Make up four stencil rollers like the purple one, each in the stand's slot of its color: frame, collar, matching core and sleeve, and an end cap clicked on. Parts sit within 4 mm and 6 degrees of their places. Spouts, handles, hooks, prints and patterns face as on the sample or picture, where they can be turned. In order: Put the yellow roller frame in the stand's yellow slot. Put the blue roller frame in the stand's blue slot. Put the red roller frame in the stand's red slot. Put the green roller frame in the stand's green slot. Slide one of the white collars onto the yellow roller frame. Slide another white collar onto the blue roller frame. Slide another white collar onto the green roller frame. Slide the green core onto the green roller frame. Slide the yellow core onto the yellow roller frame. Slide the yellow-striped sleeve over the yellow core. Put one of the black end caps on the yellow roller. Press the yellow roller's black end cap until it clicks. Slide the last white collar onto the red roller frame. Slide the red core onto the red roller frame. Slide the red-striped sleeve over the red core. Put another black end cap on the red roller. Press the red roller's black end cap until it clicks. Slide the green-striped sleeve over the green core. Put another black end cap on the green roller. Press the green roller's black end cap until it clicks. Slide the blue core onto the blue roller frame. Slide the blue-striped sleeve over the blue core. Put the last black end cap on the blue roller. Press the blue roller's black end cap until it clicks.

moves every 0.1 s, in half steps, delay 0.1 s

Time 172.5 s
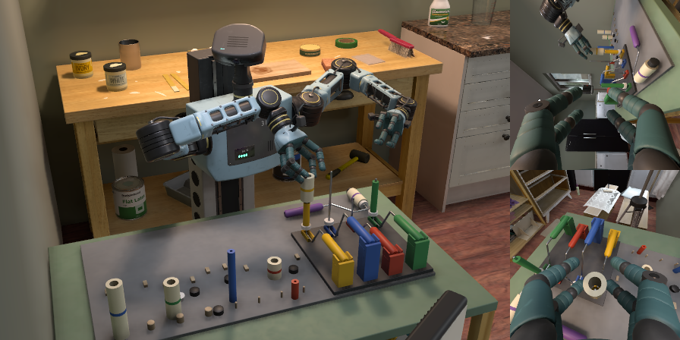C527 R535681600549564441423500436041t519471631i519529631m481522630r481478631e439660605 L597690678453501412499600501034t518526631i519475630m481475631r481525631e578678788

R497512501
R498514499
R498514499
R497514501
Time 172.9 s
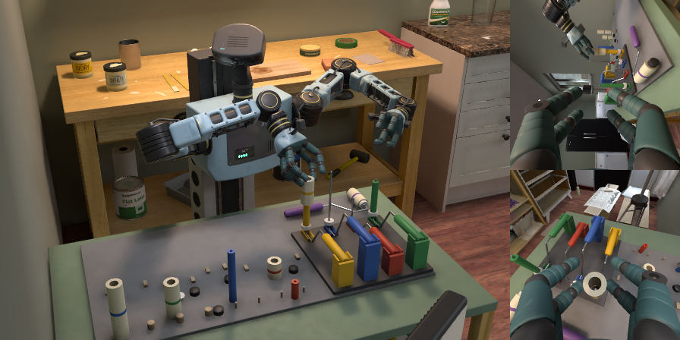C527 R535683600549564441423500436041t519471631i519529631m481522630r481478631e438661605 L597689678453501412499600501034t518526631i519475630m481475631r481525631e578678788

R497514501
R497514501
R498512499
R498500499
